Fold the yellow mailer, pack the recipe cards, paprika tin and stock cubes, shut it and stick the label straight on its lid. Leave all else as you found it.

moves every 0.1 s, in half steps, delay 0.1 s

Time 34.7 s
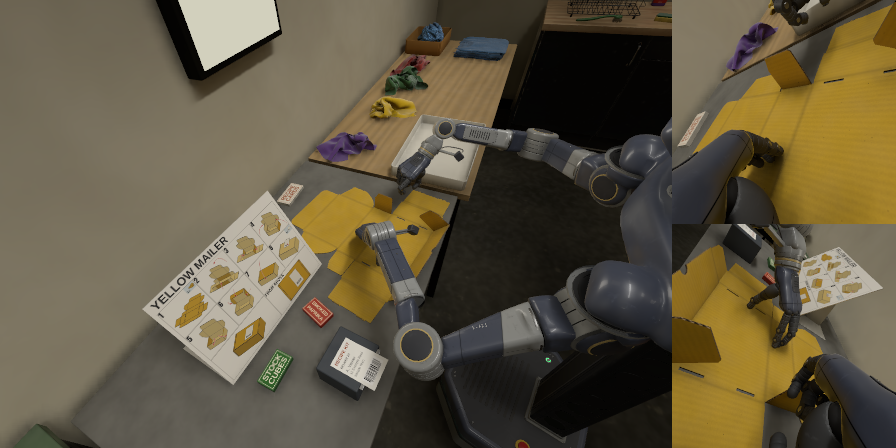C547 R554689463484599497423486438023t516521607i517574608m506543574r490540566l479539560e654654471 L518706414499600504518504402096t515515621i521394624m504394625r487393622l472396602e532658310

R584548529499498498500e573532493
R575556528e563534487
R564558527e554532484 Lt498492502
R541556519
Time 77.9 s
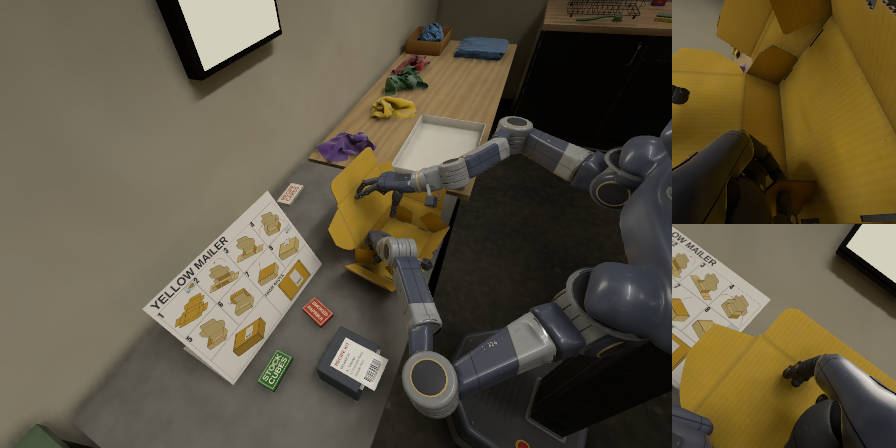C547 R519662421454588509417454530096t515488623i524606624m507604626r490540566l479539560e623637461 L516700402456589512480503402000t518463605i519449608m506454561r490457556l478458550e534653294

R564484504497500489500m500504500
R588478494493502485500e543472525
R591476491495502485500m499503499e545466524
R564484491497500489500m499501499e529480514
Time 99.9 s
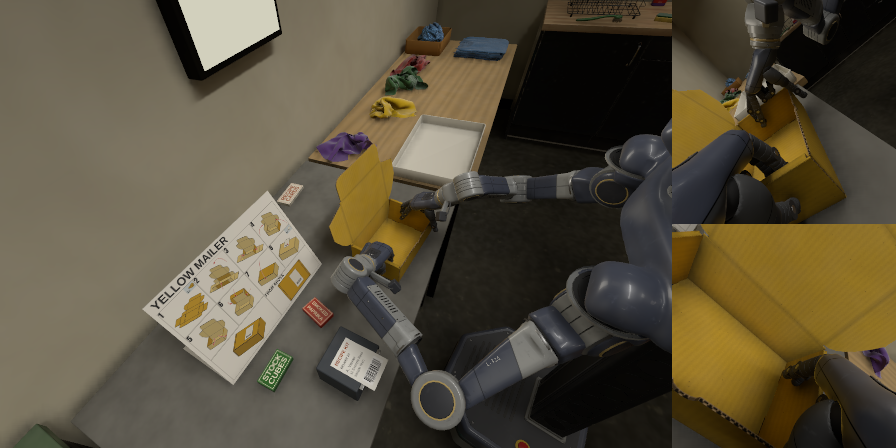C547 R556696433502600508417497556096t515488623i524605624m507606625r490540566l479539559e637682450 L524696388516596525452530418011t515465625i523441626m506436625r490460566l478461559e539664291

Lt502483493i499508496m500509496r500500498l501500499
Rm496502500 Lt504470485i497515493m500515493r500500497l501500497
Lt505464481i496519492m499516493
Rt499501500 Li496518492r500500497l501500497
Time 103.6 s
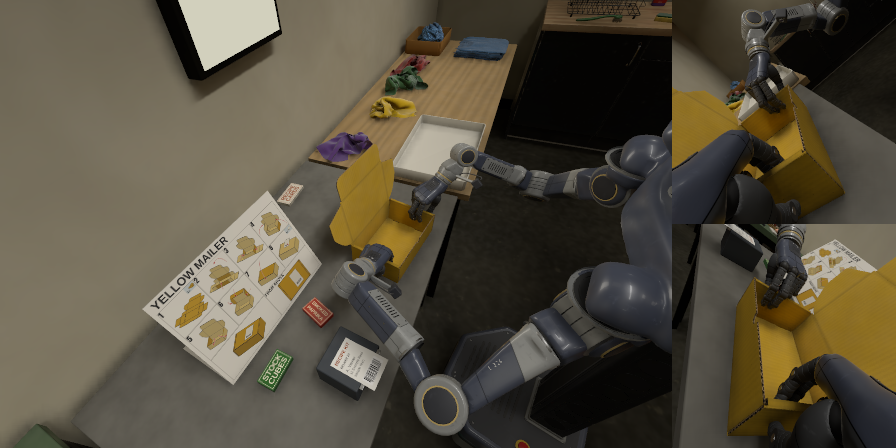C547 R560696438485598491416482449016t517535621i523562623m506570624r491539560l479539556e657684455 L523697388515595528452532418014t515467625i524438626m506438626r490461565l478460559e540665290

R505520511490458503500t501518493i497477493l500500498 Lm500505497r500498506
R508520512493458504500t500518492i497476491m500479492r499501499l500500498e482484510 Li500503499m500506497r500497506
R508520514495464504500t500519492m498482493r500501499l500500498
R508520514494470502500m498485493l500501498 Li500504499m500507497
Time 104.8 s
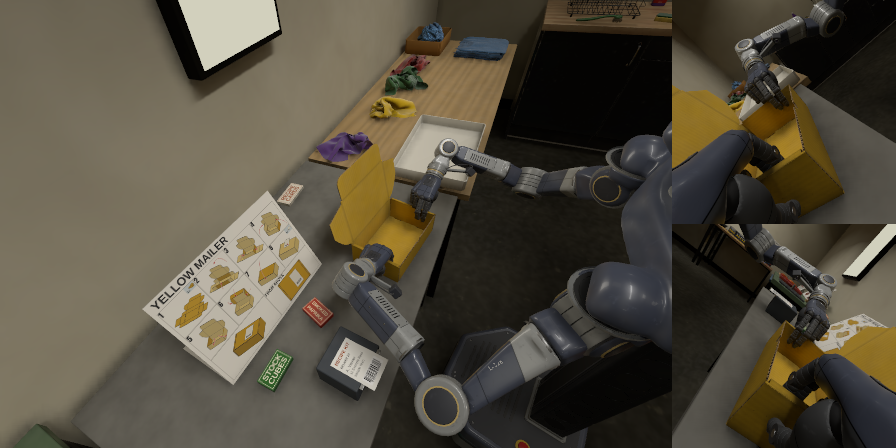C547 R560696439479593470448464423008t520536621i524558625m506559623r489543556l478542551e651681456 L523697388515595529452533418014t515467625i524438626m506437626r490460566l478460559e540666290

Ri498488496 Lm500512495
Li498507497m500512494
Rt498508498 Lm500513494
Rt498513496i496481495m499486496 Lm499513494
Li499507498
R502522506501502496500i495482494
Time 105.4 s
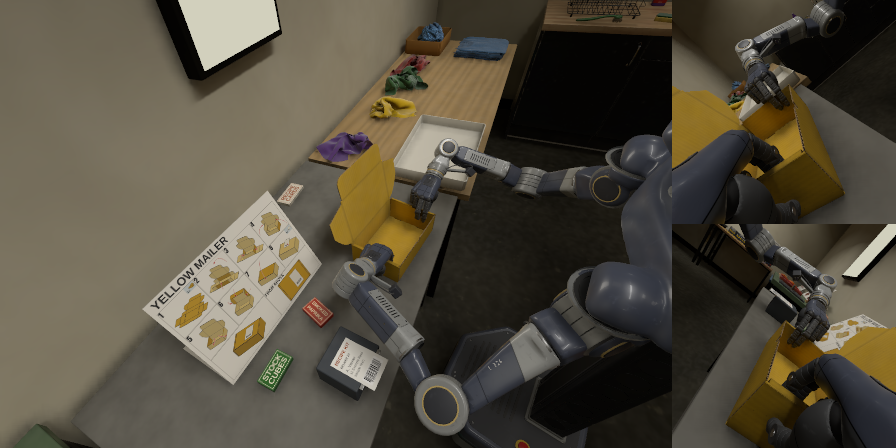C547 R560696439479593470448464423007t520536621i525558626m506559624r489543556l478542551e651681456 L523697388515595529452533418014t515467625i523439625m507438626r490460565l478460559e540666290

Rt497508498i495484494m500490496 Lr500498505
R502522508t497503500i496487495m501493497 Lm498513494
Rt497499501i497489496m501495498 Li499507498m498514494
Rt497497502i497491497m500496499
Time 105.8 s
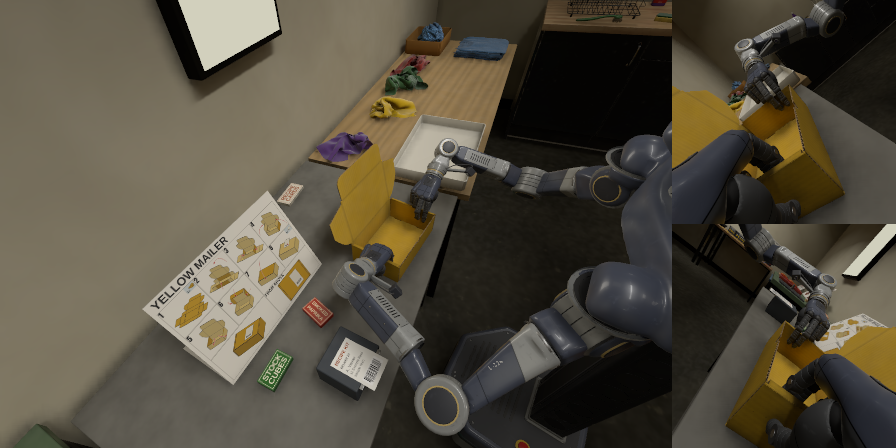C547 R560696439480593470448464423008t519535621i525557627m506557625r489543556l478542551e651681456 L523697388515595529452533418014t515467625i524439625m506438626r491460565l478460559e540666290

Rt497496501i498493497m500498499r500500501 Lm500514493
Rt499496501i499494498m500499500r500500502l501499501 Li499507498m500514493
R505522509503500495500t500496500r500499503l501499502 Lm500514493
R502520508t499503501i499503498m500502500r501498507l501498505 Lr499498506
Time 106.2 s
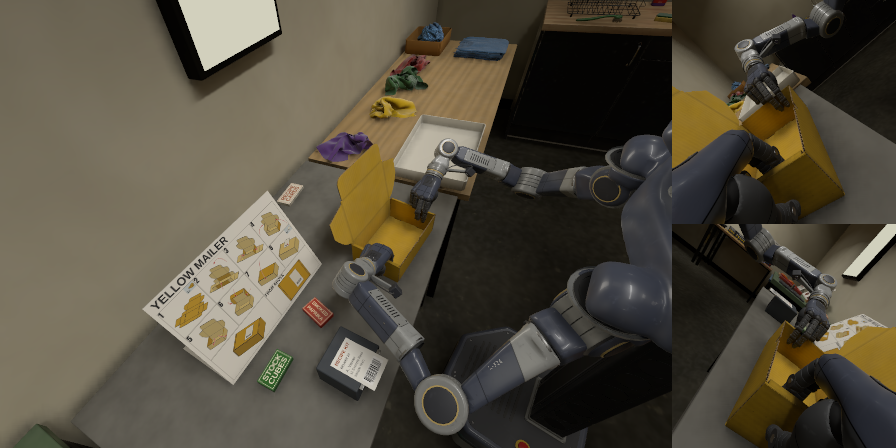C547 R560696439479593470448464423013t516530623i525557627m506558625r490543556l478541551e651681456 L523697389515595529452533418013t515467625i524440625m506439626r491460565l478460559e540666290

Ri499503498m500502500r501498507
Rr500499507l500499503
R501520504i498500498m500500499r500499506l500500502
Rr500500507l500500502 Lm500514493
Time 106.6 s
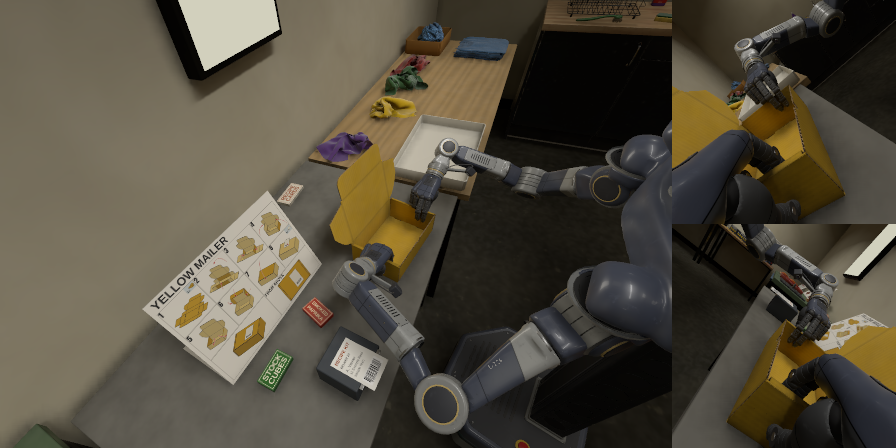C547 R561696440479594471448465422015t516532624i525563626m506562626r490540562l479539556e651681457 L523697389515595529452532418013t515467625i524440625m506439626r490460565l478460559e540666290

R498502501500500500500m500498498r500500508 L498502501500500500500
Ri499496499m500496498r500501507l500500502
Rr499502505 Li499504498r499499504
Ri500495500m500495499l501500501 Lm498510494
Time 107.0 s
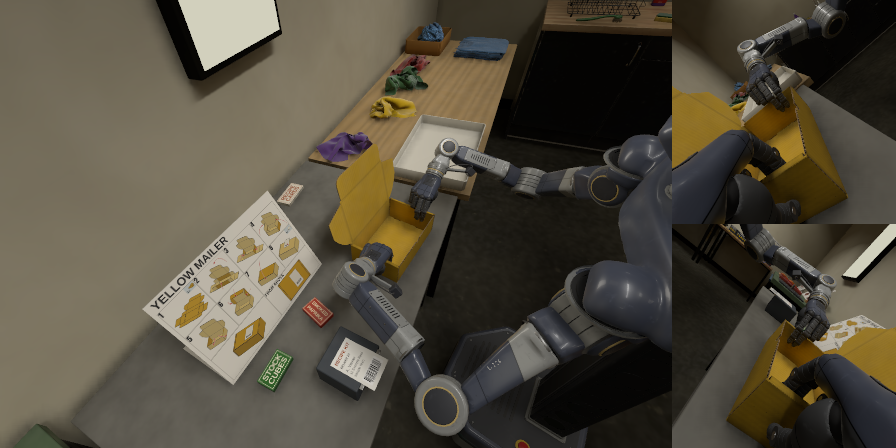C547 R560696440478593471448464422016t516533624i523564625m507563625r490539569l478539559e651682456 L523697389515594531453534419009t515467625i523443625m508443625r490459568l478460559e540667290

Ri500495500r499502502 Li500501499m498509494
Ri500494499 Li500501500r500499503
R502512501501500496500i500494499m499494498 L501516496493502498500i500501500m499508494
R504518501502500493500i500494499r500501501 L500526494491502498500i500500501r500500502
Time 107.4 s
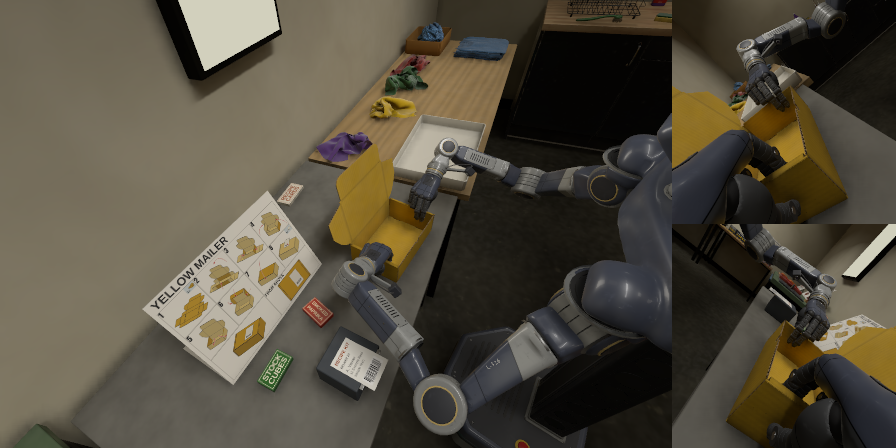C547 R560696440478593471448464422015t516533624i523562626m507562626r489541570l479539559e651681456 L523696389515594530453533418010t515467625i523443624m506442624r489459568l478460559e540666290

R502500499500500500500r501501501 L502498499500500500500i500499500m499508495
Rr501501500 Lm499508496
Ri499494498m500495497r500500499 Li500499500m499507496r500500501
Rm500496498r500500499
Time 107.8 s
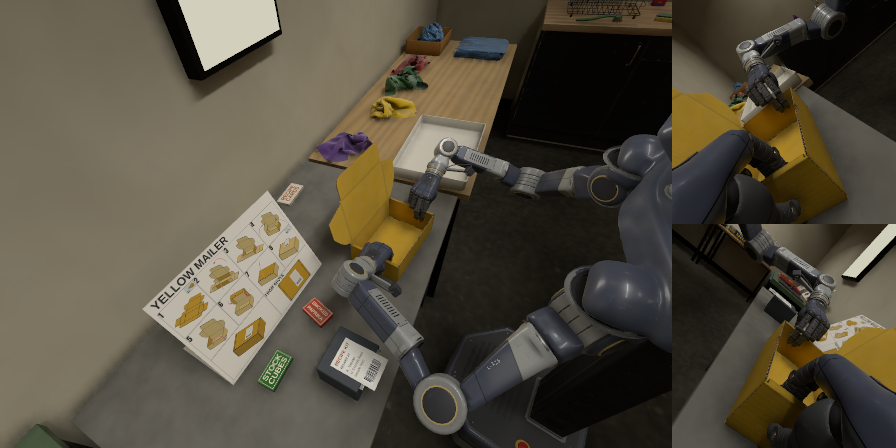C547 R559696439478593471448464423012t516533624i524560626m506560625r490542570l479539559e651682456 L523696389515594530453534419010t515467625i523442625m506442624r489459569l478460559e540667290

Rr500500499 Li500498501m500506497r501500500
Rt499501500r500499498 L499504498m500505497
R506510505501500498500i499497499r500499498 L499514496496500501500r500500499
R506518507503500495500m500497499r500499498 L496526493494500500500m499504498r500500499
R506518507r500499498 L496528493r500501499
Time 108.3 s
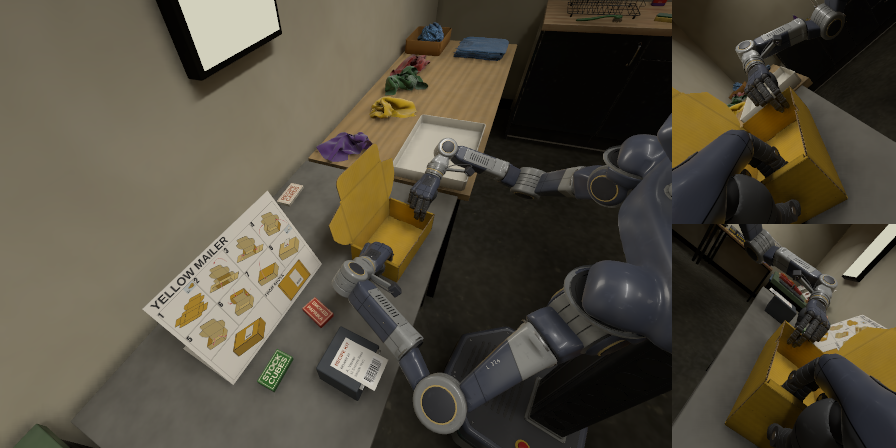C547 R560696439479593471448464422012t515533624i524559625m506559625r490541568l479539559e651681456 L523696389515594530452533419011t515467625i523440626m506442624r490459568l478460559e540667290

R506518507m500497499 L496528493493500498500
R504518507501502496500i500496499 Lm500504499
Rr500499499 Lm500503499
Rt500504500i500498499m500498499 Lm501503499r500503500
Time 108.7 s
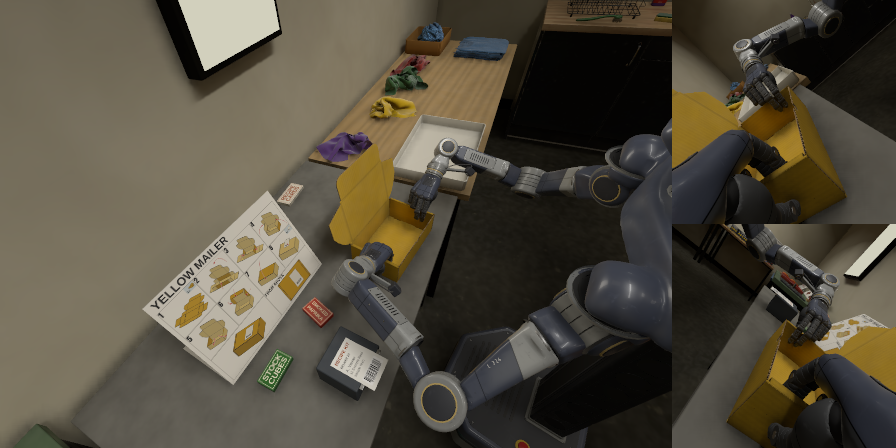C547 R560696440479594472448465422013t515533624i523561626m506561625r490541566l479539559e650681456 L523697389514595529451532419011t515467625i523440626m505442624r490458566l478460559e540666291

R504516505t500505500i500499500m500499500r500499500
Lm501502500
Rt501505498i499496499m500496498 Lr501504500
R503516503t502519492i498487495m499488494r500500497l500500498
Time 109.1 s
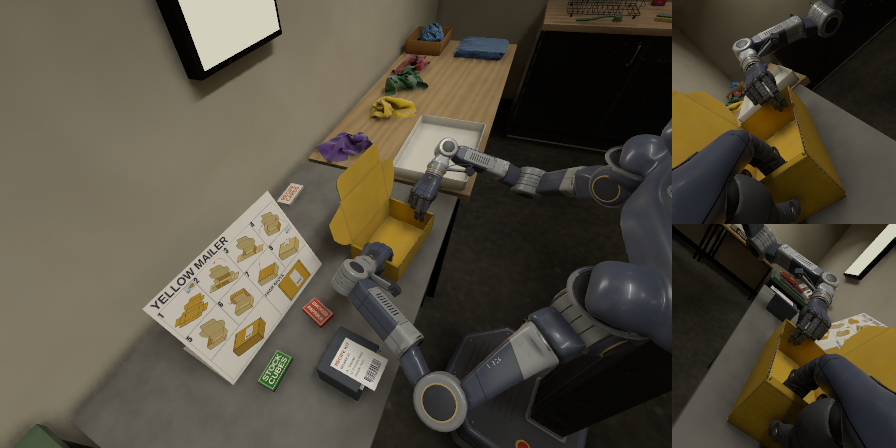C547 R560696440479594472448465422011t515537625i524563626m507563626r490540566l479539559e650681456 L523697389514595529451532419012t515467625i523440626m507441625r490459566l478460559e540666291

Rt504531484i497480492m499481491 L498526494m499502499r501504500
Rt505534482i497479491m499480490r500500497l500500497
Rr500500497 Lm499501499
Rl501501498
Rr500500497l501501498 Lr500501501
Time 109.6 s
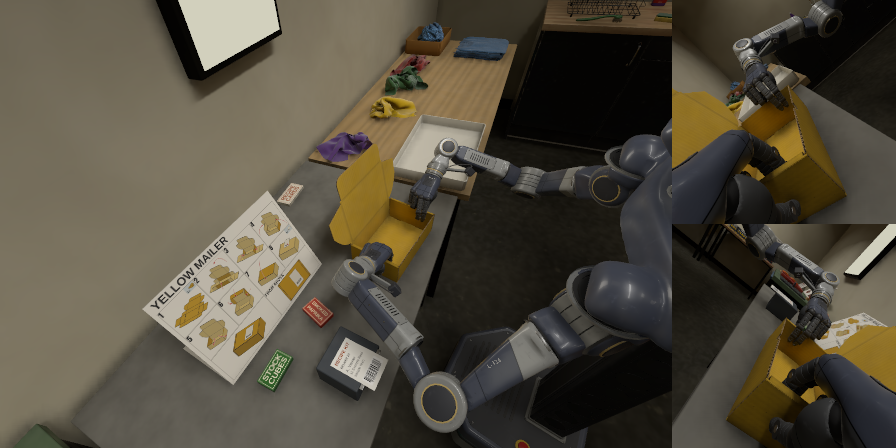C547 R560697440479594472448465422007t516539623i526561625m511561625r490542563l479539556e650681456 L523697389514595529451532419012t515467625i523440626m506440625r491461565l478460559e540666291

Rr500500497l501501498
Rt503528485i495483493m494482491r500500498l500500498
R507520502t501512495i498493498m497493497r500500499l500499500 Lm500502500r499500501
R504524501t500499500i500501500m501500500r500499501l500500501
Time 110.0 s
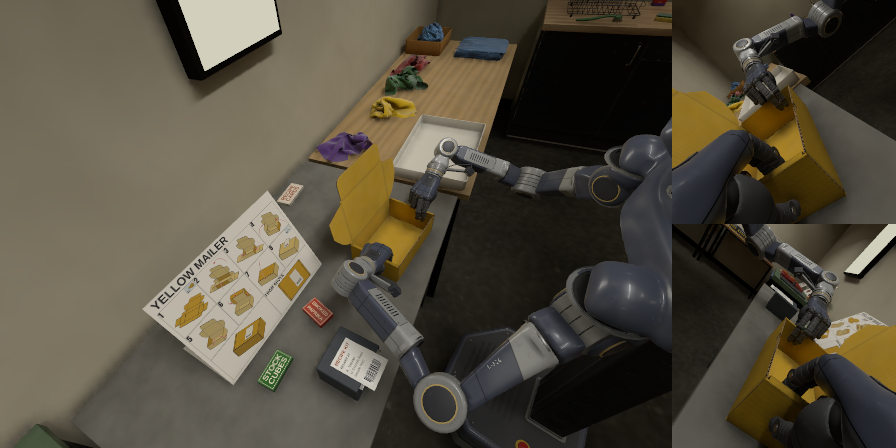C547 R560697440479594472448466422007t516539623i525561625m508561625r490543561l479540554e650681456 L523697389514595529452532419013t515467625i523440626m506440625r490461566l478460559e540667291

R502530501500500494500t501498500i501501500m503501500r500499501 Lm501502500
R504534501 Lr500500501
R504540499m501499499
R502544499502500491500 Lm500503499
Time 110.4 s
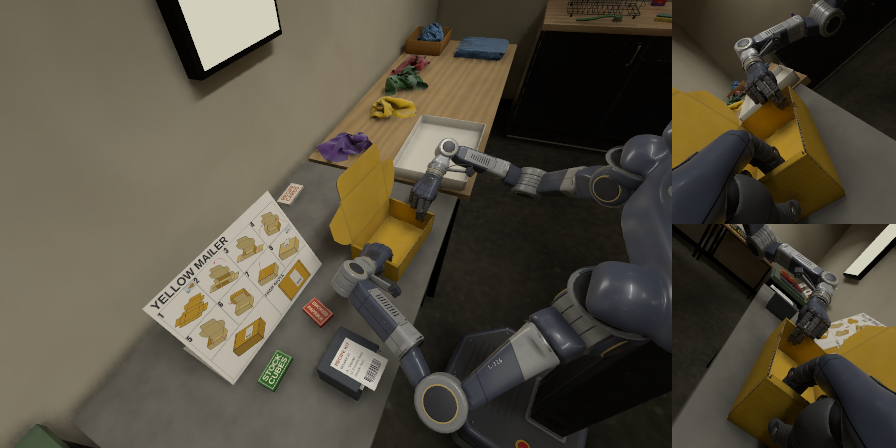C547 R560697440478594473448465422011t517537623i526564626m511563626r490543562l479540555e651681456 L523697389514595529452532418013t515467625i523440626m507439626r490460566l478460559e540667291

R502546499
Rt498496501i498498499m499498499r500497504l500499505
Rt499500500i497496499m495496499l500499504 Lm499503498
Rt499505499i497494499m495494499r500498501l500499501
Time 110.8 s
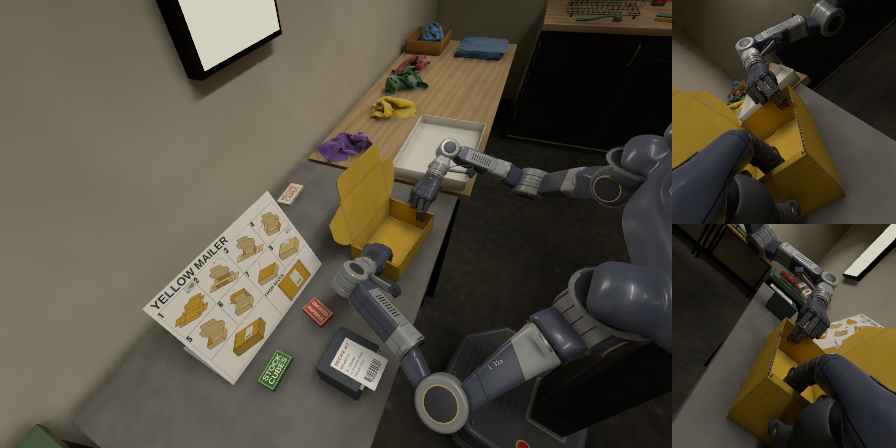C547 R560697440476594474448465422013t516536624i526564625m511564625r490542563l479540558e651682456 L523697389514595529452532418013t515467625i523439626m507439626r490460566l478460559e540667291

Rt500510497i497492498m496492498r500500498l501500498
R501546498t500505498i498494498m498494498r500500498 Lr501500501
R502548499t500497500i499498499m499498499r500499501l501500500
Rt500491502i500502500m499502500r500498503l500500502
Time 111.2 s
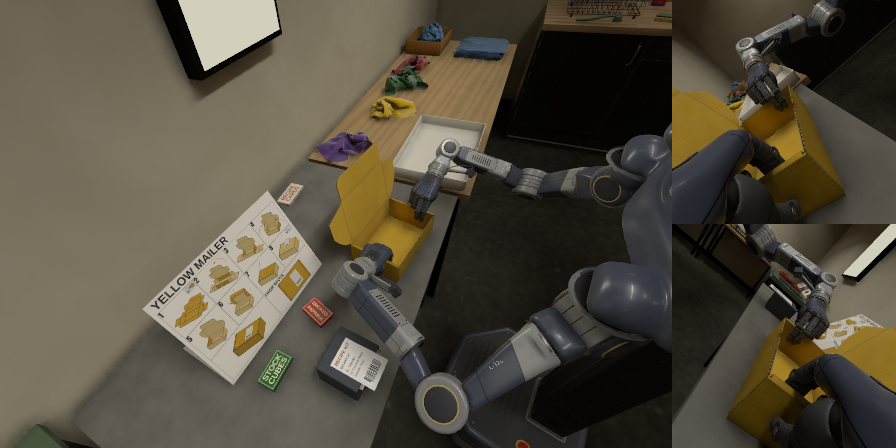C547 R560697440476593473448465422009t516539623i524563625m507563626r490542562l479539557e651682456 L523697389514595529452532418013t515467625i523439626m506439625r490460565l478460559e540667291

R502550499t499490502
Ri500501500m500501499r500498503l500500502 Lm500504499r500501502
R501552498t500497500m500500499r500499502
Rr500498502 Lr499501502
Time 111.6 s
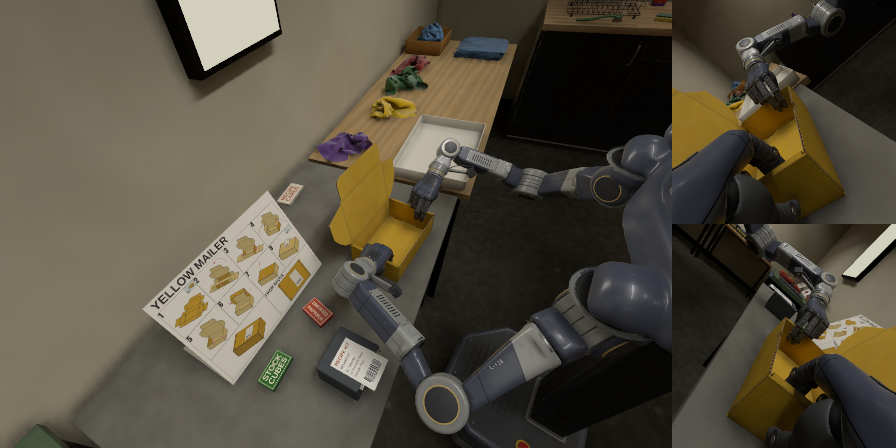C547 R560697441475593474448464422022t515529625i524566626m506566626r490542565l479539559e651682456 L523697388514595529452532418013t515467625i523439626m506439625r491460565l478460559e540667291

hold
Rm500498499r500497501
Ri499498499 Lm499504498
Ri499497499m500497499r500497500 Lr500501502
R499544496
R499534496r500497499
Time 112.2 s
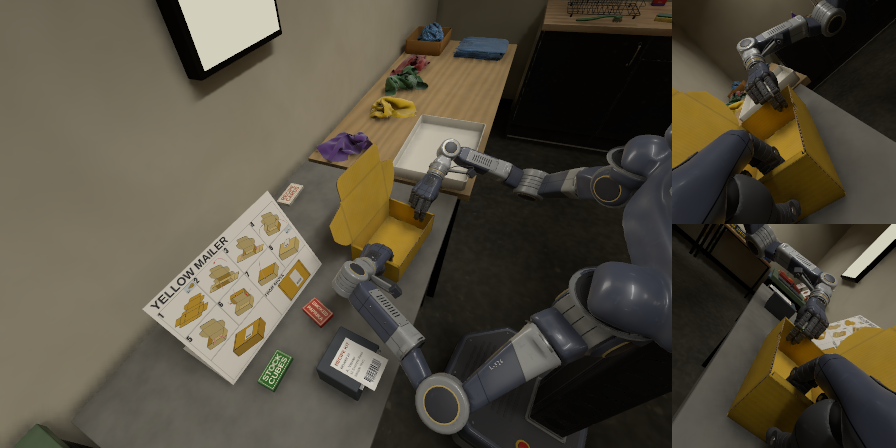C547 R560697441475593473448464422022t515529624i524566625m507566626r490541567l479539560e652683456 L523697388514595529452532418013t515467625i523439626m506439625r490460566l478460559e540667291

R498524494i500497499m500497499 Lm500504498
R498514494i500497499r500498499
R501506496m500497499
R501498496i500498500 Lr500500503
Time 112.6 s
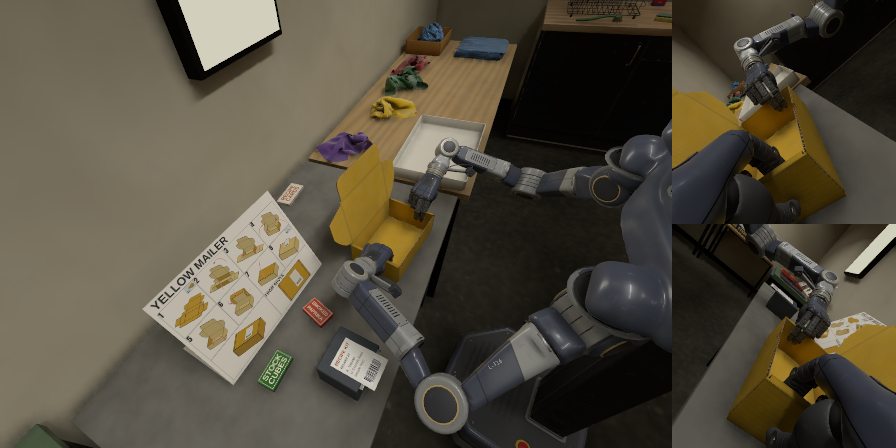C547 R560696440479594474447467422020t515529624i524564625m507564625r490538566l479539560e650681456 L523697389514595529452532419013t515467625i523439626m506440625r490460565l478460559e540667290

R501496496
Rm499499500r500501500 Lm500503499
Ri500499500
R501500502r500502500 Lr501500503
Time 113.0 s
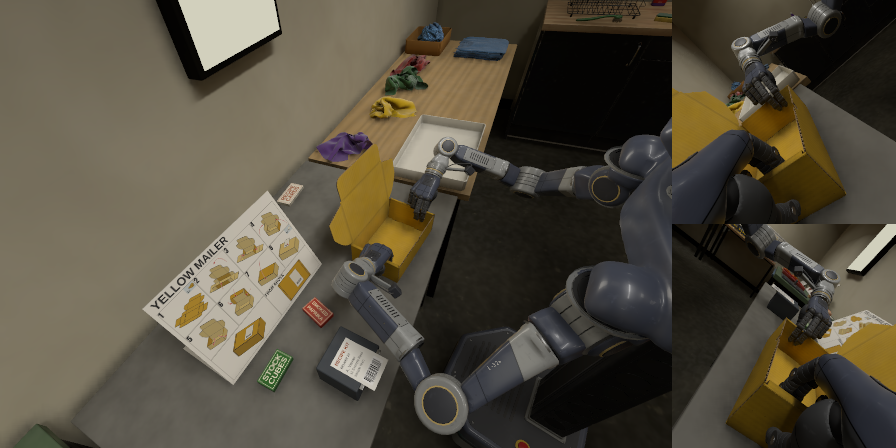C547 R560696439482595473447467422021t515529624i524564625m506564625r490538566l479539560e649681457 L523697389514595529452532419013t515467625i523439626m506439625r490460566l478460559e540667290

Rt500502500m500499500
Rt500505500i500499500m501500500 Lm500504498
Ri500499500
Rt500504500i500499500
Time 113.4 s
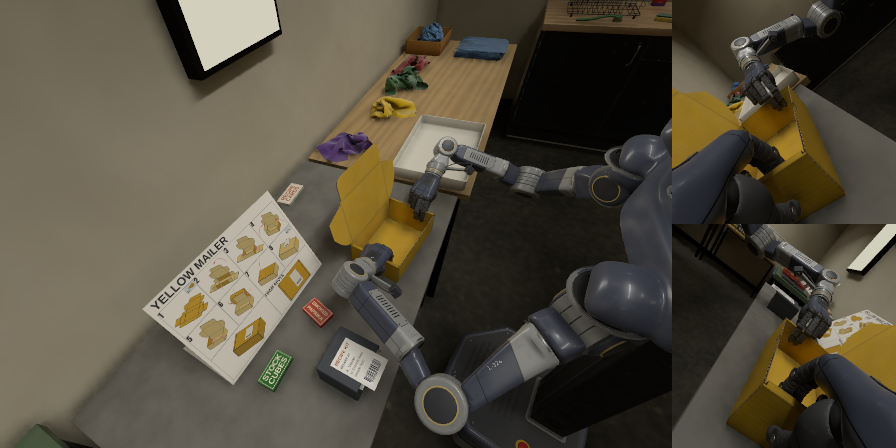C547 R560696439482595473447468422019t515532624i524565626m506565626r490540566l479539560e649680457 L523697388514595529452532419013t515467625i523439626m506439625r490460566l478460559e540667290

Rt500504500
Rt500504500
Rt500504500
Rt501510497i499492498m499493498r500501499l500500499
Rt502523490i498485495m499486494r500500498l500500497 Lr500500502
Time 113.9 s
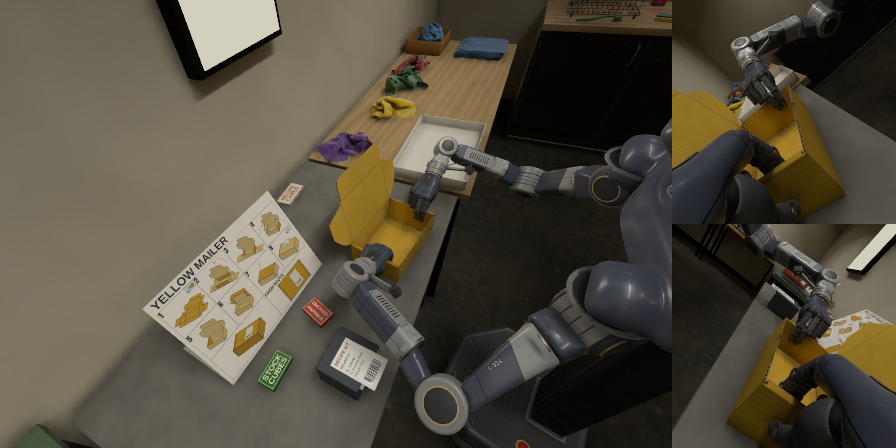C547 R560696439482595473447468422015t515536625i524566626m507566626r490540566l479539560e649680457 L523697388514595529452532419013t515467625i523439626m506439625r490460566l478460559e540667290

Rt504534481i497479492m499480491r500500497
Rt505533482r500500497l501501497 Lm500504499r499500503
Ri497482493r500500497l501501498
Rr500500497l501501498 Lm500504499
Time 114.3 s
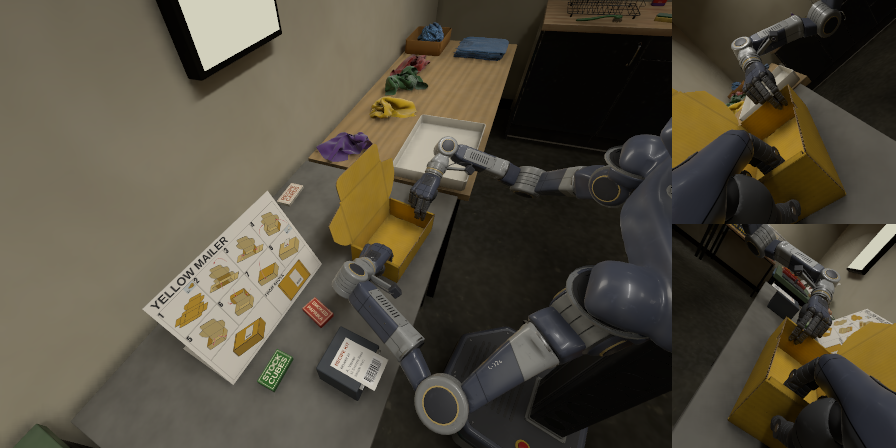C547 R560696440482595473447468422004t516541623i523560624m507560624r490540562l479540556e650680457 L523697389514595529452532419013t515467625i523439626m507440625r490460565l478460559e540667290

R499500498r500500497l500500498
Rl500500498
Rt503527486i498486494m499487494r500500498
R500508500t501512496i499494498m499494498r500501500e503498503
R500516500t500499500i500501500m500501500r500500501l500500501 Lr501500504
R500522500 L499526498493500498500
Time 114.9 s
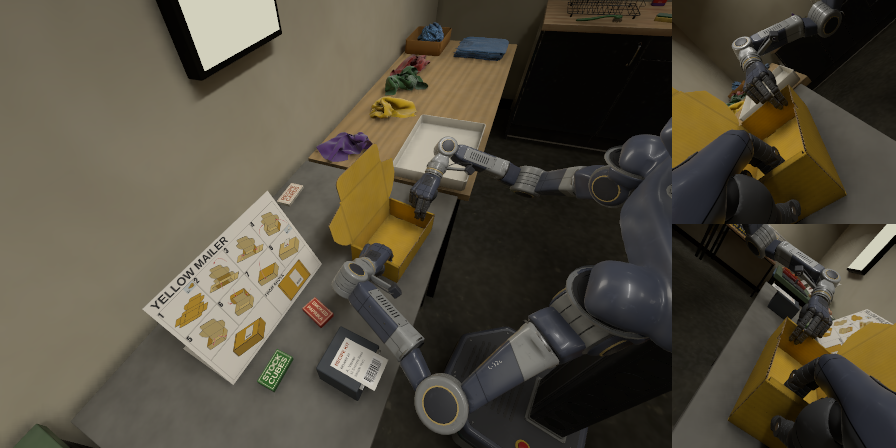C547 R560696440482595473447468422004t515541623i523560625m507560624r490540559l479540553e650680457 L523697389514595529452532419013t515467625i523439626m507440626r489460566l478460559e540667290

R501528502 Lm499504498
R501536502 Lr500500503
R501542502t500495501i501501500m500501500r500500505l500499505 L498526501
R501544502t500500501i500499500m499499500 Lr500500502
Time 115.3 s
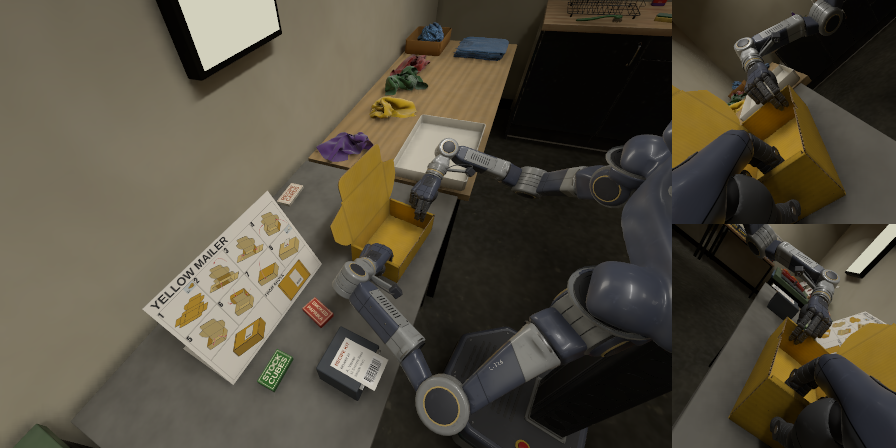C547 R560697440479594473448466422008t515540623i523562625m507562625r490540561l478540554e651681456 L523697388513595529452532418013t515467625i523439626m506439626r490460567l478460559e540667290

Rt501505499i500497499m499496499r500500502l501500502
Rt501512496i499493498m499493498r500501498l501501498 Lm500505497
Rt500494501i500496500m500496500r500500503l500500501
Rt499487501i500500501m501500500r500498504 Lt500501500i500499500m500504498
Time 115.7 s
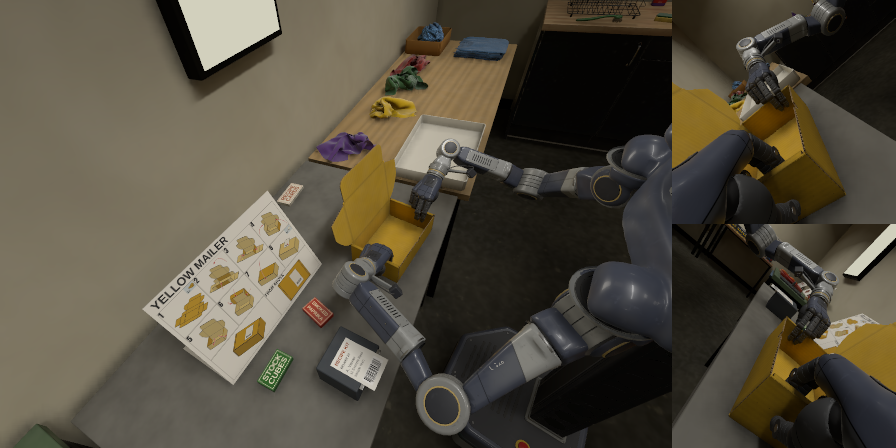C547 R561697440477594474448465422007t516541623i524563625m506563625r490541562l479540557e652682456 L523697388514595529452532418013t515467625i523439626m506439625r490460566l478460559e540667290

R498536501500500487500t499477501i500510500m500510500r500498505l500500502 L498522501t500510500i500490500m500494499r500501502e495492504
R498530499502500485500t500480500i500516499m500516499r500499505l500500501 L499516502491502497500t500515500i500485500m500486499
R496522495502500485500t500488500m500515499r500500505 L499512502491504498500m500484498r499501501
R494516493502502487500i500506500m500506500 L501508504491504498500m500490500
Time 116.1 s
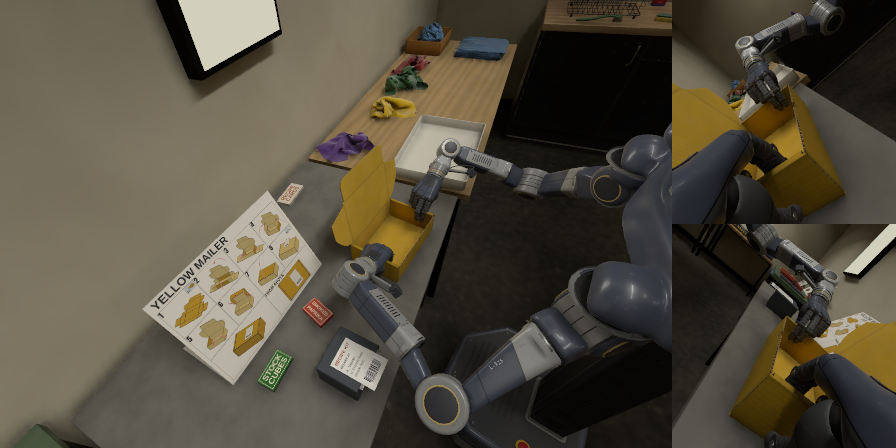C547 R561697440478594475447467422035t515521624i524571625m506571625r490540564l478540559e652682456 L523697388514595528452531418028t515475625i523431626m506433624r490460567l478460559e539665290

R494510493503502489500i500499500m500499500r499501505 L501504504m500496501
R496502493503502489500 L501500504494504500500m500500502r500499502
R498496492503500491500i500499500 L502494501494504502500
R498488494506500492500 L504488501494504502500r500498501
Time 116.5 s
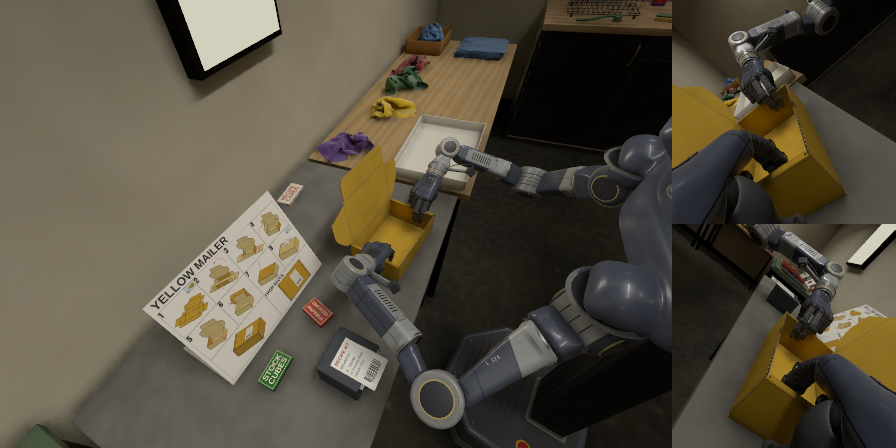C547 R560696440482596477444471423045t515517624i524576625m506577625r490539567l478539560e651680457 L523696389514596524450527418044t514482625i523424626m506423625r490461567l478460559e538663292

R500468494510502491500 L505470503491502505500r500499500
R500446494515502487500r500500499e479452527 L505448503484500509500r500500499
R503434495518506484500r501500498e476440530 L506434498481496512500
R506432498518512484500e477440528 L509430495479490513500
